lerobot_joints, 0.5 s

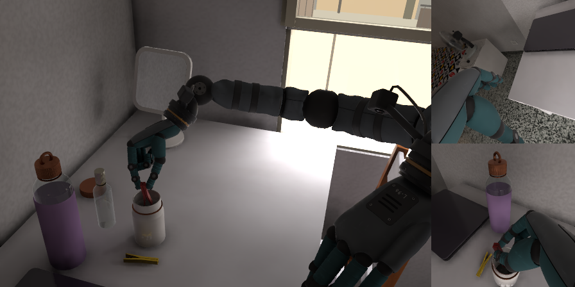R joints 59 71 -40 46 102 -59 5, 522 -524 896, 29 51 -81, 87 -50 0, 0, tips 15 37 124, 16 58 126, 7 44 66, -10 42 58, -22 41 52. L joints 120 12 -84 93 -97 94 -100, 439 -44 1053, 0 0 -100, -100 0 0, 96, tips 15 12 123, 21 -106 124, 4 -106 125, -13 -107 122, -28 -104 102. Torso joints 622. Camera 738 192 1452, -40 -75 -53, -89 46 1
{"right_j1.pos": 59.0, "right_j2.pos": 70.8, "right_j3.pos": -40.4, "right_j4.pos": 46.4, "right_j5.pos": 102.3, "right_j6.pos": -59.0, "right_j7.pos": 4.7, "right_grip.pos": 0, "right_thumb_x.pos": 15.4, "right_thumb_y.pos": 37.2, "right_thumb_z.pos": 124.3, "right_index_x.pos": 15.9, "right_index_y.pos": 58.0, "right_index_z.pos": 126.2, "right_middle_x.pos": 6.5, "right_middle_y.pos": 44.0, "right_middle_z.pos": 65.6, "right_ring_x.pos": -10.1, "right_ring_y.pos": 41.7, "right_ring_z.pos": 57.9, "right_little_x.pos": -21.9, "right_little_y.pos": 41.2, "right_little_z.pos": 52.4, "left_j1.pos": 120.0, "left_j2.pos": 11.9, "left_j3.pos": -84.4, "left_j4.pos": 92.8, "left_j5.pos": -96.8, "left_j6.pos": 94.4, "left_j7.pos": -99.7, "left_grip.pos": 100, "left_thumb_x.pos": 15.0, "left_thumb_y.pos": 12.0, "left_thumb_z.pos": 123.1, "left_index_x.pos": 21.1, "left_index_y.pos": -105.6, "left_index_z.pos": 124.2, "left_middle_x.pos": 4.0, "left_middle_y.pos": -106.2, "left_middle_z.pos": 125.3, "left_ring_x.pos": -12.6, "left_ring_y.pos": -106.9, "left_ring_z.pos": 121.5, "left_little_x.pos": -28.2, "left_little_y.pos": -104.4, "left_little_z.pos": 102.2, "t1.pos": 621.5}

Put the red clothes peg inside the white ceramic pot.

{"right_j1.pos": 55.5, "right_j2.pos": 70.1, "right_j3.pos": -43.2, "right_j4.pos": 43.3, "right_j5.pos": 108.8, "right_j6.pos": -54.9, "right_j7.pos": -0.9, "right_grip.pos": 0, "right_thumb_x.pos": 16.6, "right_thumb_y.pos": 44.0, "right_thumb_z.pos": 122.4, "right_index_x.pos": 16.9, "right_index_y.pos": 50.2, "right_index_z.pos": 123.6, "right_middle_x.pos": 6.5, "right_middle_y.pos": 44.5, "right_middle_z.pos": 64.9, "right_ring_x.pos": -10.1, "right_ring_y.pos": 41.7, "right_ring_z.pos": 57.8, "right_little_x.pos": -21.6, "right_little_y.pos": 41.2, "right_little_z.pos": 52.5, "left_j1.pos": 119.9, "left_j2.pos": 12.0, "left_j3.pos": -84.4, "left_j4.pos": 92.9, "left_j5.pos": -96.8, "left_j6.pos": 94.4, "left_j7.pos": -99.6, "left_grip.pos": 100, "left_thumb_x.pos": 15.0, "left_thumb_y.pos": 12.0, "left_thumb_z.pos": 123.1, "left_index_x.pos": 21.1, "left_index_y.pos": -105.6, "left_index_z.pos": 124.2, "left_middle_x.pos": 4.0, "left_middle_y.pos": -106.2, "left_middle_z.pos": 125.3, "left_ring_x.pos": -12.6, "left_ring_y.pos": -106.9, "left_ring_z.pos": 121.5, "left_little_x.pos": -28.2, "left_little_y.pos": -104.4, "left_little_z.pos": 102.2, "t1.pos": 622.0}
